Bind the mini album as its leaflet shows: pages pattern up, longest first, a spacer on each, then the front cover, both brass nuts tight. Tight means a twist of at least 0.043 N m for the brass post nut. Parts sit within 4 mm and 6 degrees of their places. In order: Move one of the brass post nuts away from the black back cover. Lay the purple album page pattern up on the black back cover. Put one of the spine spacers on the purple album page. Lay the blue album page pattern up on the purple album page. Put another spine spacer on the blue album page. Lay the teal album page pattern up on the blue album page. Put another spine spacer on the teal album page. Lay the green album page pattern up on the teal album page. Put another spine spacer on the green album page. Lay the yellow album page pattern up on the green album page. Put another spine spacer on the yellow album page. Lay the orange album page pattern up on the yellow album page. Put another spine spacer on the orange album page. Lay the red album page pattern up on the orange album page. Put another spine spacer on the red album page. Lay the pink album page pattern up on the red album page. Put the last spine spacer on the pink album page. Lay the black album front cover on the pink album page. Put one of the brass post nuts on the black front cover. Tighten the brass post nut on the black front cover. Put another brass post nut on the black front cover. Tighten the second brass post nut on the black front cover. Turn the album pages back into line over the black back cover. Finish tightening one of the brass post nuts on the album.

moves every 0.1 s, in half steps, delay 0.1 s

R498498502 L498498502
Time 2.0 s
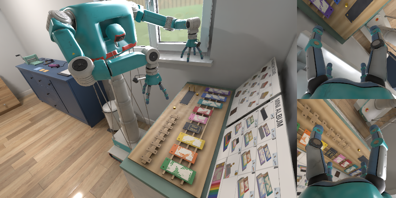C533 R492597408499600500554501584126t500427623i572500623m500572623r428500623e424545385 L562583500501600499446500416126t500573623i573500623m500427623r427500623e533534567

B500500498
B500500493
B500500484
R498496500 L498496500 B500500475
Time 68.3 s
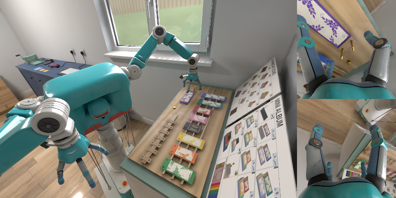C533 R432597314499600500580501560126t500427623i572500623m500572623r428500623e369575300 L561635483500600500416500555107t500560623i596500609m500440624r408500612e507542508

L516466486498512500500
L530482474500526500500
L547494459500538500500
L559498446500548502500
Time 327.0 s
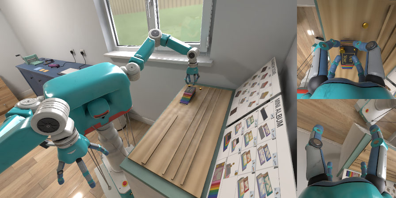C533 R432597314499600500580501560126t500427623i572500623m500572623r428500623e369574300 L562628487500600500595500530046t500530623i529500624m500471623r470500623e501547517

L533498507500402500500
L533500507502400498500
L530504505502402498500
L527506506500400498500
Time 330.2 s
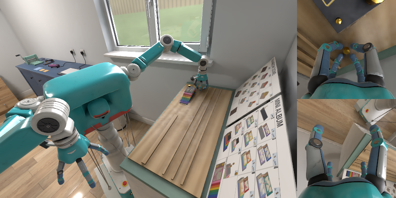C533 R432597314499600500580501560126t500427623i572500623m500572623r428500623e369574300 L580644489500600500407500537030t500522623i521500623m500478623r478500623e518557507

Lt500495500i496500500m500505500
Lt500495500i496500500m500505500r505500500
Lt500495500i496500500m500505500r505500500
Lt500496500i495500500m500505500r505500500
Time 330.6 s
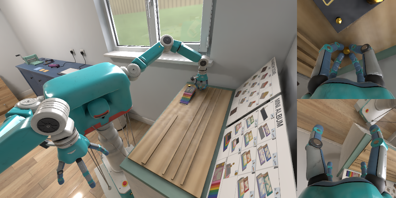C533 R432597314499600500580501560126t500427623i572500623m500572623r428500623e369574300 L580644489500600500407500537020t500517623i518500623m500483623r482500623e518557506

Lt500499499i499500499m500502499r501500499
Lt500494497i491500496m500510495r509500496
Lt500488494i484500491m500517490r516500491
Lt500484491i478500487m500523486r522500487
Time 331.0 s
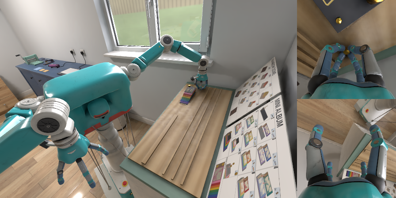C533 R432597314499600500580501560126t500427623i572500623m500572623r428500623e369574300 L580644489500600500407500537012t500513622i513500622m500488622r487500622e518557506

Lt500483490i477500485m500524484r523500485
Lt500484491i479500487m500522486r522500486
Lt500485491i480500488m500521487r520500487
Lt500486492i481500489m500520488r520500488
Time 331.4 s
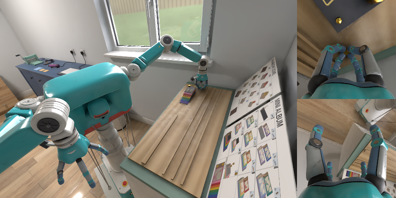C533 R432597314499600500580501560126t500427623i572500623m500572623r428500623e369574300 L580644489500600500407500537010t500512622i512500621m500489622r488500621e518557506

Li482500489m500519488r519500489
Lt500487493i482500490m500519489r518500490
L498496500500498498500t500488493i483500491m500518490r517500490
L498492500500490498500i484500491m500517490
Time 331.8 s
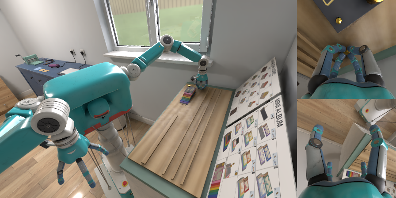C533 R432597314499600500580501560126t500427623i572500623m500572623r428500623e369574300 L580644489500600500407500537010t500512622i512500622m500489622r488500622e518557506

L496486501500476500500m500516491r516500491
L494478501500456500500t500489494i486500492r515500491
L492468499500436500500t500490494m500515492r515500492
L490458497500416500500i487500492m500514492r514500492
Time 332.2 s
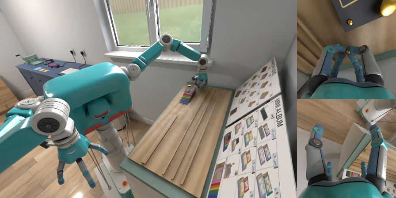C533 R432597314499600500580501560126t500427623i572500623m500572623r428500623e369575300 L579641489501600500401501513010t500512622i512500622m500488622r488500622e517556507

L488454496500406500500t500490495i487500493
L486454496502402500500e482486511
L483458493500400500500
L477468492500398498500
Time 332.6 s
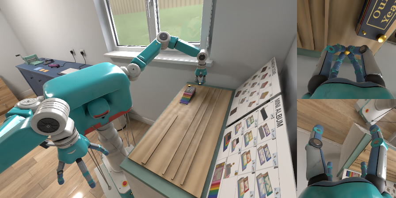C533 R432597314499600500580501560126t500427623i572500623m500572623r428500623e369575300 L576632488500600501416500446011t500512622i512500622m500488622r488500622e513552509

L471478493500400500500i488500494m500513493r513500493
L465486489500398500500t500491495i489500494
L460492486500400500500m500512494r512500494
L456496485500400500500
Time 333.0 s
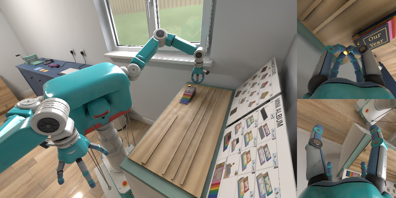C533 R432597314499600500580501560126t500427623i572500623m500572623r428500623e369575300 L570628486499600501475500403011t500512622i512500622m500488622r488500622e509547510

L456498485500400498500
L460500486500408498500i490500495
L465500489500422500500t500492496m499511494
L475498492500446500500r511500494
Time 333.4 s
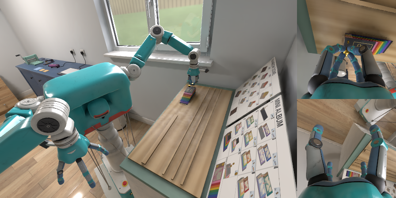C533 R432597314499600500580501560126t500427623i572500623m500572623r428500623e369575300 L561628482500600500542500409011t500512622i512500622m500488622r488500622e504541510

L484498496500466500500
hold
L498498500498496500500
hold
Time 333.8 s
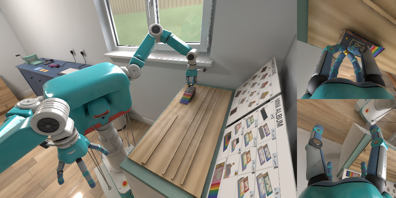C533 R432597314499600500580501560126t500427623i572500623m500572623r428500623e369575300 L558628482499600500561501421011t500512622i512500622m500488622r488500622e502539510

L500496502500500500500
hold
hold
hold
L506500499
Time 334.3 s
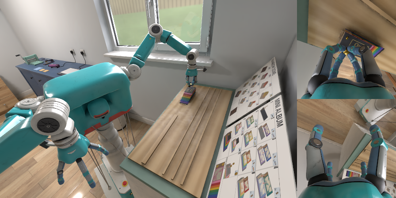C533 R432597314499600500580501560126t500427623i572500623m500572623r428500623e369575300 L558628482499600500561500421011t500512622i512500622m500488622r488500622e502539510

L517502497i491500496m499510495
L525506496
L529508496
L518508499500500498500
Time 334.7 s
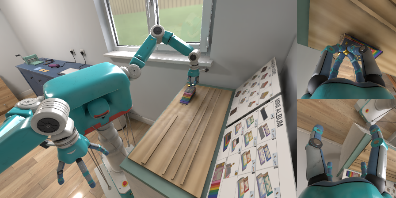C533 R432597314499600500580501560126t500427623i572500623m500572623r428500623e369575300 L562629481499600500561500421011t500512622i512500622m500488622r488500622e505541509

L508508499i491500495m499510495r510500495
L500506500m499510495
L500504502500502500500m499510495
L500504502500514500500m499510495
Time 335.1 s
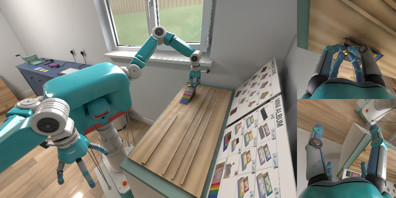C533 R432597314499600500580501560126t500427623i572500623m500572623r428500623e369575300 L564631480500600500561500421011t500512622i512500622m500488622r488500622e507543509

L498504502500530500500
L498502500500550500500
L498502502500568500500
L498502502500588502500
